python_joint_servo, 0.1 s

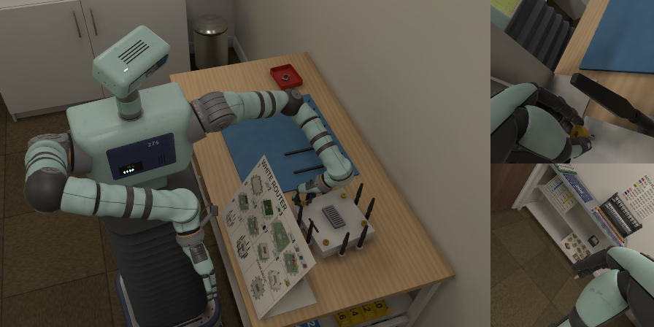R joints 124 32 -101 99 -120 77 -105, 477 41 348, 0 0 -100, 100 0 0, 81, tips 13 -10 103, 18 89 104, 3 90 105. L joints -22 72 5 92 142 -113 -95, 195 499 80, 7 -5 -100, 51 86 0, 13, tips 13 -27 104, 18 -52 105, 3 -53 105. Torso joints 322. Base. Camera 1029 -122 1405, -61 28 -74, 40 92 2
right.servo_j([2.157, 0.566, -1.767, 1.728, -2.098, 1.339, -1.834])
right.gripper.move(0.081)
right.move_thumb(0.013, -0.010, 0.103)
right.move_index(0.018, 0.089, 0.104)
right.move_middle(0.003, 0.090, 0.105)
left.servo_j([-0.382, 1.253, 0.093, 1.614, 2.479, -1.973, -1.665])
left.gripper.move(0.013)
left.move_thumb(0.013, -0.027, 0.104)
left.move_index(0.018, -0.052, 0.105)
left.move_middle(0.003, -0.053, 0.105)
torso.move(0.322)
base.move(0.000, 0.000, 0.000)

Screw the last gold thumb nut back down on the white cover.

right.servo_j([2.157, 0.566, -1.767, 1.729, -2.098, 1.339, -1.833])
left.servo_j([-0.374, 1.247, 0.080, 1.608, 2.469, -1.969, -1.657])
left.gripper.move(0.000)
left.move_thumb(0.014, -0.037, 0.101)
left.move_index(0.017, -0.046, 0.103)
left.move_middle(0.004, -0.049, 0.103)
